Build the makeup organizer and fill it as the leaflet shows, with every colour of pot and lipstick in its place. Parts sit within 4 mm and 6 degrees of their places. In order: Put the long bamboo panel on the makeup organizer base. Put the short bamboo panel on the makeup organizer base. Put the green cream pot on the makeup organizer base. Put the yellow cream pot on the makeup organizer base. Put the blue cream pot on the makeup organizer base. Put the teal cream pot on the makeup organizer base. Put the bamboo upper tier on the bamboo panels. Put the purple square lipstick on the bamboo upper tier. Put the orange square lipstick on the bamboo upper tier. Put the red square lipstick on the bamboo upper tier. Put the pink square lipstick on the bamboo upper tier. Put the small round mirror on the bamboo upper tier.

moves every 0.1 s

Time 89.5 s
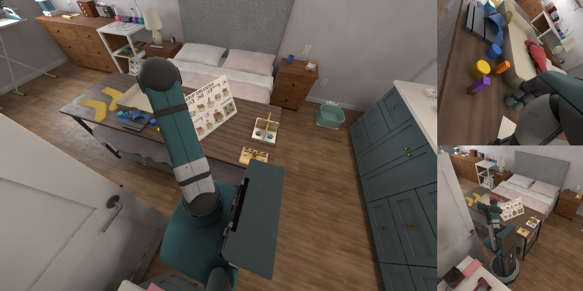C555 R430672410512599508444500583058t515511624i521583626m504584626e467548336 E430555

B562499482
B557499484
R500500500 B551499485
B545499487
B539499490
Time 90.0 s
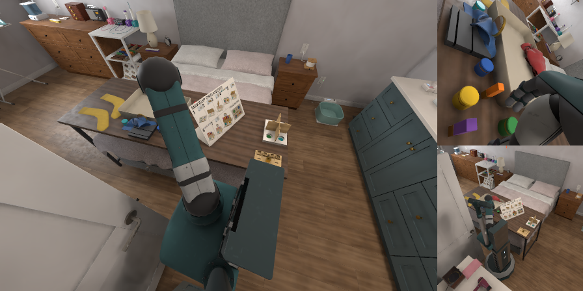C555 R430672410512599508444500583058t515511624i521583626m504584626e466548336 E430555

B532500492
B525500494
B517500495
B510500496
hold
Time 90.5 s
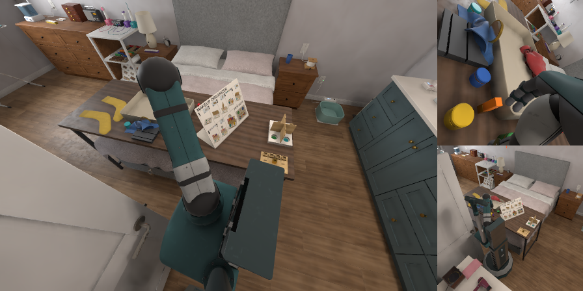C555 R430672410512599508444500583058t515511624i521583626m504584626e464548337 E430555

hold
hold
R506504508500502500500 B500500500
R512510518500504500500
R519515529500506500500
